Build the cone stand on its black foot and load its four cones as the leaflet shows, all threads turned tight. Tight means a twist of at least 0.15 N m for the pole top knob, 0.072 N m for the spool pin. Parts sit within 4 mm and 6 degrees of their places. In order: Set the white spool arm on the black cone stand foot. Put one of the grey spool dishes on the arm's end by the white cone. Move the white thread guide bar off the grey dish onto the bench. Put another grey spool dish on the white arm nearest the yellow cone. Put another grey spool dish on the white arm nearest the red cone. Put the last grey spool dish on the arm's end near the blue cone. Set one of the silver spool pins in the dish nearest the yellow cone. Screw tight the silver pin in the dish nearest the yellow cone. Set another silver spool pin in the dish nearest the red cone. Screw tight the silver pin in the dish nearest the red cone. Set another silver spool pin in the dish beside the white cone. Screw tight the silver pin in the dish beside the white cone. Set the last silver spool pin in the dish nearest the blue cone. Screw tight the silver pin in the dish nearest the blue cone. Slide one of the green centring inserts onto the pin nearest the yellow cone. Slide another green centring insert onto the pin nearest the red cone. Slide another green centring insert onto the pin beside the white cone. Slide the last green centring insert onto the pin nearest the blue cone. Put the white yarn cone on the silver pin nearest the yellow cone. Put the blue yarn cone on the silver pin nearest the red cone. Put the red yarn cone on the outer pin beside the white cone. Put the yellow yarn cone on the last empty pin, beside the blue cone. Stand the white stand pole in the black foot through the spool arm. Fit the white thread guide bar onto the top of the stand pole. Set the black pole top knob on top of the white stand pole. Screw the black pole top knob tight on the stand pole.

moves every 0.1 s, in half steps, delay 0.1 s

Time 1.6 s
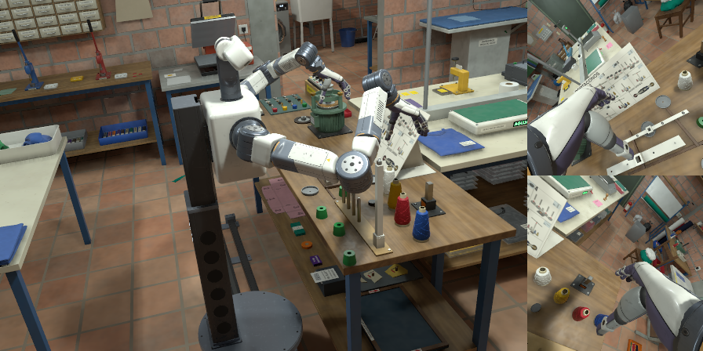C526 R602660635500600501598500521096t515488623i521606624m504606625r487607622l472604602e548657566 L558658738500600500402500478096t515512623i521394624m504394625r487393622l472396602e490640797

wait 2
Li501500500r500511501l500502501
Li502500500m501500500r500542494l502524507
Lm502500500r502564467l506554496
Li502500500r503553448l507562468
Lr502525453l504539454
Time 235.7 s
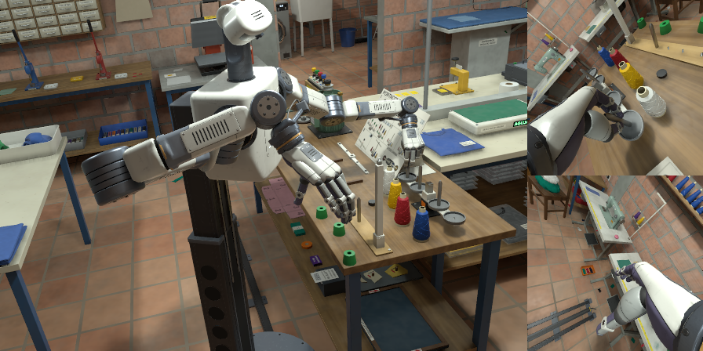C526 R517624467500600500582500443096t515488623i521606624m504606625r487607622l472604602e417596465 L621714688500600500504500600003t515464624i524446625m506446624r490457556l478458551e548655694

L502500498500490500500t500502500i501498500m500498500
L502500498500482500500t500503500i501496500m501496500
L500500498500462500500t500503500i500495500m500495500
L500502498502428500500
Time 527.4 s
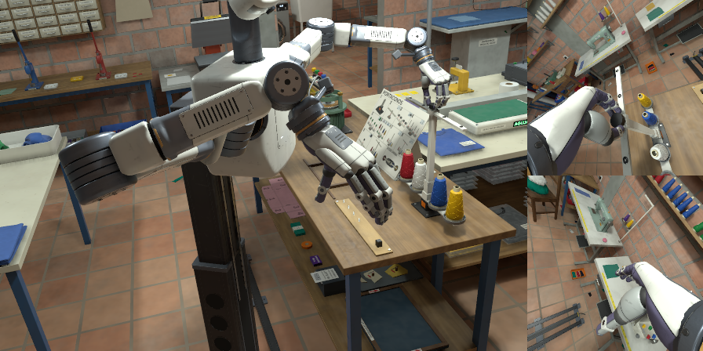C526 R525603430500600500582500443096t515488623i521606624m504606625r487607622l472604602e425576428 L629641649500600500449500586023t514473624i524435626m506433625r490457556l478458551e540582683

L498500498500454500500e465582519
L500502498500436500500
L500500500500422500500
L501500504502412500500t500501500i500499500r500502502l500501502
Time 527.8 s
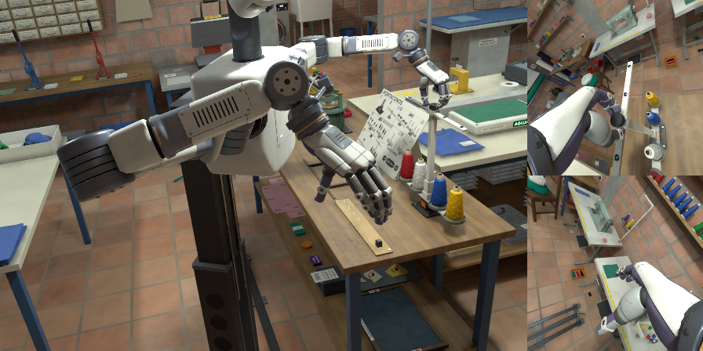C526 R525603431500600500582500443096t515488623i521606624m504606625r487607622l472604602e425575429 L628641649499600499420500560029t514475624i524431625m506430625r490457556l478458551e533599686

L500500502502404500500r500502504l501502503
L502500500500400500500t501501500i500499500
L502500500500398500500l500500502
L502500500500396500500t501501500i500499500r500500502l500500502
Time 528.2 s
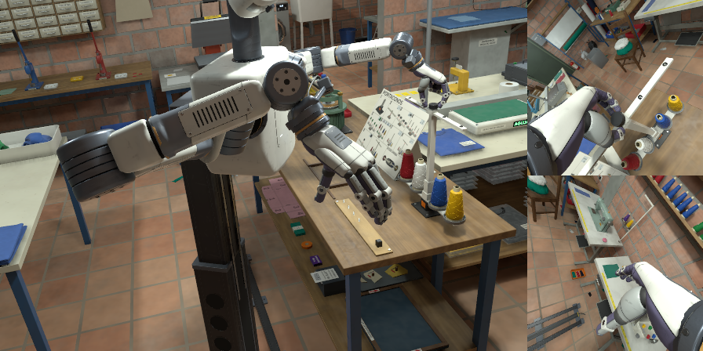C526 R525603430500600500582500443096t515488623i521606624m504606625r487607622l472604602e425575429 L628641649499600499400499499031t514476624i524430625m506430625r490459559l478460554e531602686

L502500500500396500500e551382490
L500500500500394500500r500500502e572350470
L500500500500388500500m500499500r500500502l500500502
L502498498500396500500r500500502
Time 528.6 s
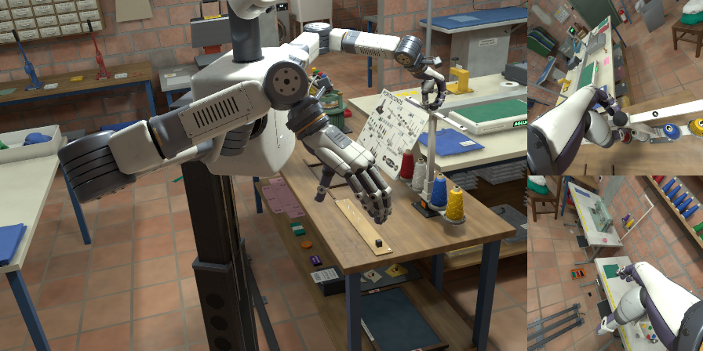C526 R525603431500600500582500443096t515488623i521606624m504606625r487607622l472604602e425575428 L628641649500600499425500434032t515477624i524430625m506430625r490459562l478460556e543577681

L504498497500434500500r500500502
Lr500500502l501500502
Lr500500502
L497500505r500500502
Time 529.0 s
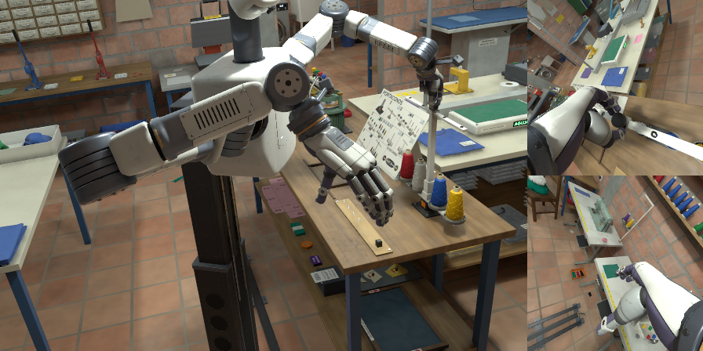C526 R525603430500600500582500443096t515488623i521606624m504606625r487607622l472604602e425575428 L629641648500600500447500415032t515477624i524430625m506429625r490459564l478460558e551568675

Ll500501501
Lr500501501
hold
L502502498
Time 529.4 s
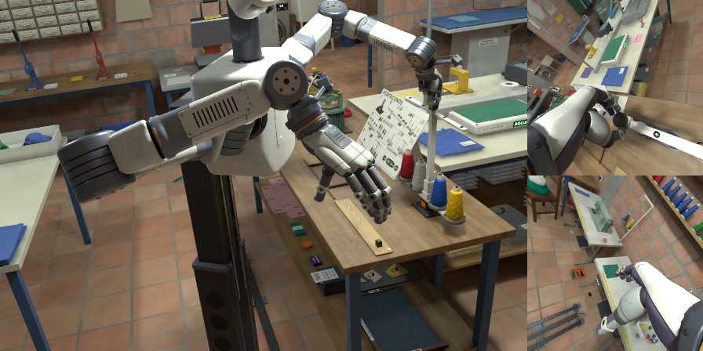C526 R525603431500600500582500443096t515488623i521606624m504606625r487607622l472604602e425575428 L629641649500600499447500415032t515477624i524430625m506429625r490460566l478461559e550568675

hold
hold
hold
hold
